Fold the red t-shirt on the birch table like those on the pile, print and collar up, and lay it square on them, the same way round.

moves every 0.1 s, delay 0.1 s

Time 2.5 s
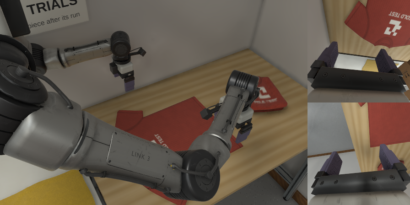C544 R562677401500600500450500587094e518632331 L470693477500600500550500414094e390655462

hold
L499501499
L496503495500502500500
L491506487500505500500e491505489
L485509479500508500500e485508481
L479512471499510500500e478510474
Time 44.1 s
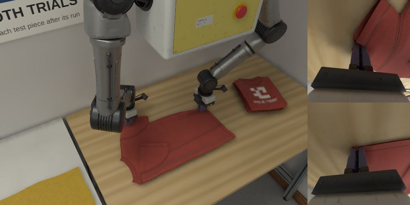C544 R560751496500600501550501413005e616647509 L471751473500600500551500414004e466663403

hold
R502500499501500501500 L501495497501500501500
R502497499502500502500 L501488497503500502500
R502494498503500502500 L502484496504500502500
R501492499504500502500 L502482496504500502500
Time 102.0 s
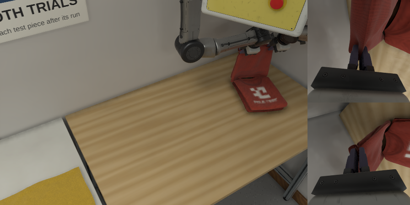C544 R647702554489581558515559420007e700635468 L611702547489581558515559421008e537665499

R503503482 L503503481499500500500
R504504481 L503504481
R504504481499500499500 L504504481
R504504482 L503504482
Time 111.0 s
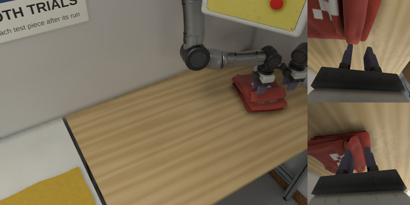C544 R657720504500600500519500402030e707631455 L621720496500600500519500402030e541663484

R498500506 L500500507
R496500511 L499501513
R495501515 L499501515
R494502516 L500502517
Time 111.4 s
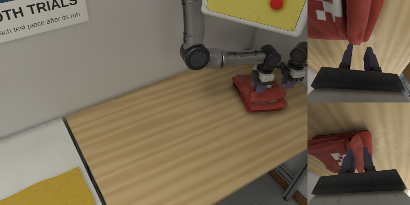C544 R656720506500600500519500402018e706632457 L620720499500600500519500402029e541663486

R494503517 L500503518
R495504518 L499505518
R496507519 L497507519
R496510518 L497510519
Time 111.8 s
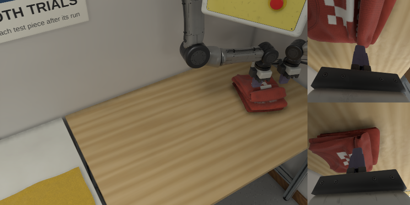C544 R654722513500600500519500402000e703634462 L620722506500600500519500402000e541664490

R497514517 L497514518
R498516513 L498516512
R499517506 L498517507
R500516501 L499516501
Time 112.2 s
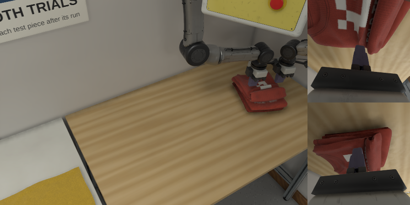C544 R653727520500600500519500402000e698637468 L619727513500600500519500402000e541664494

R500516499 L500516499
R500515499 L501515499
R500514499 L500513499
R500510497 L501509497
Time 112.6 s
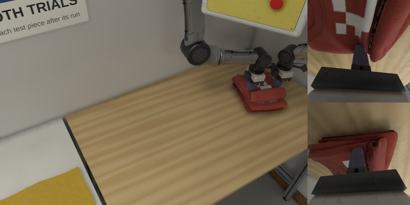C544 R653734520500600500519500402000e695639469 L619734513500600500519500402000e543664495

R501505495 L501505495
R502501494 L502501494
R502500493 L501500493
R501500493 L501500492
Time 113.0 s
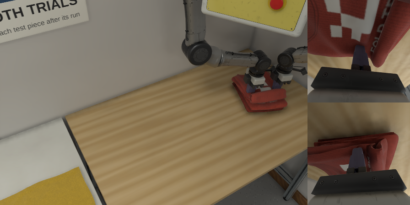C544 R653736518500600500519500402000e694640468 L619736512500600500519500402000e544664494

R501500492 L501500491
R502500491 L502500491
R502501490 L502501491
R501501491 L501501491
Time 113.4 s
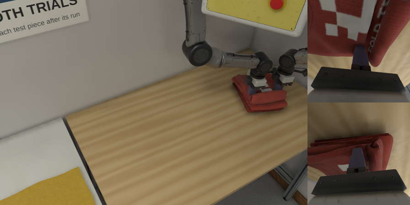C544 R654736515500600500519500402000e695640466 L620736508500600500519500402000e544664493

R501501491 L501501491
R501500491 L501500491
R502501490 L502501490
R502501490 L502501490
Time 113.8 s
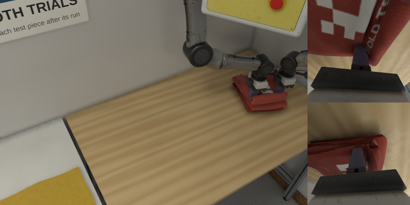C544 R654737511500600500519500402000e697640463 L620737505500600500519500402000e544664491

R502501490 L502501490
R502501491 L502501490
R502501490 L502501491
R502502490 L501501491
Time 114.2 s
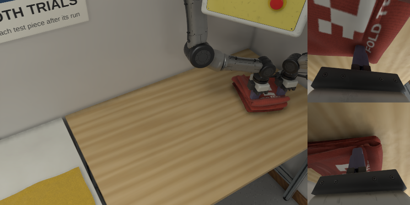C544 R655737508500600500519500402000e698640460 L621737501500600500519500402000e545663489

R501502491 L501502492
R501502492 L501502492
R501502493 L502503493
R501503493 L502503493
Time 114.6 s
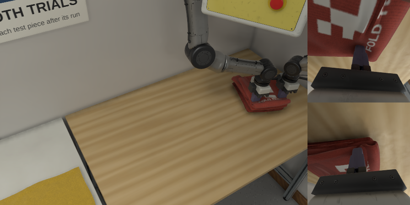C544 R656738504500600500519500402000e699639458 L622738498500600500519501402000e546663487

R501504494 L501503493
R501500495 L500499495
R501493496 L500493497
R501485498 L500485499
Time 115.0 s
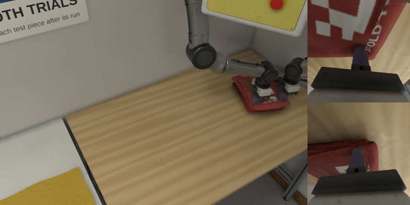C544 R656738502500600500519500402000e699639456 L622738495500600500519500402000e547663486

R500480500 L500480500
R500477501 L500477500
R500477500 L500477499
R500479499 L501479499
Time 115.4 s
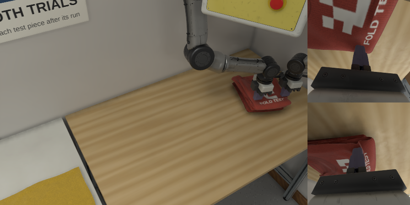C544 R656731501500600500519500402000e703636454 L622731495500600500519500402000e544663484

R500482499 L500482499
R500487500e506492501 L500487499
hold
hold
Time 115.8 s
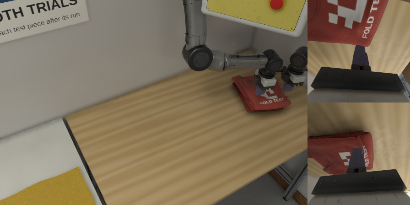C544 R656723501500600500519500402000e706633453 L622723494500600500519500402000e543662483

hold
hold
R499500505 L500500506
R498500511 L500500512
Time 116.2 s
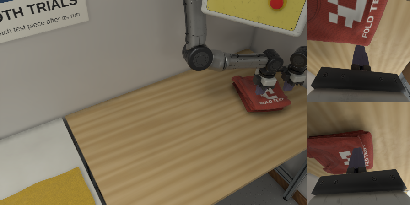C544 R656723501500600500519500402000e706632454 L622723494500600500519500402000e543662483

R498501517 L499501517
R498501519 L499502519
R497502520 L499503521
R496503522 L498503523
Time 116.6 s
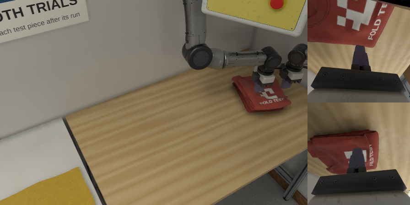C544 R655723507500600500519500402000e704633458 L622723500500600500519500402000e543663486

R496504524 L498504524
R496505525 L497505525
R496506527 L497506526
R495507528 L495507528
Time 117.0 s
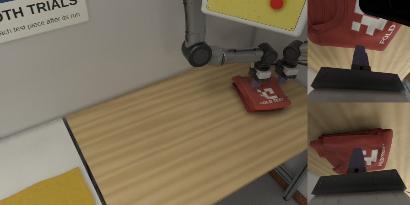C544 R654725516500600500519500402000e700635465 L621725510500600500519500402000e543664491

R494508528 L495508528
R495510526 L495510527
R496511521 L496511521
R497512514 L497513514
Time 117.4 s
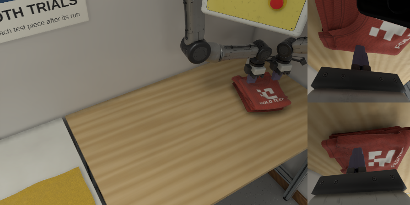C544 R651728527500600500519500402000e694638474 L619728521500600500519500402000e543664498

R499514507 L499514507
R500516503 L500516504
R500517502 L500516502
R499515501 L500515501
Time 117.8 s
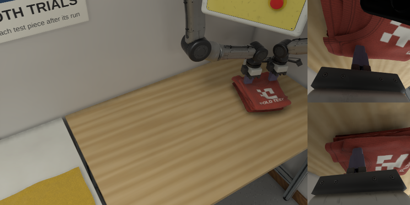C544 R651734532500600500519500402000e689640477 L618734525500600500519500402000e544664501

R499509502 L500509501
R499503503 L499504503
R499501504 L499501505
R499501505 L498501506
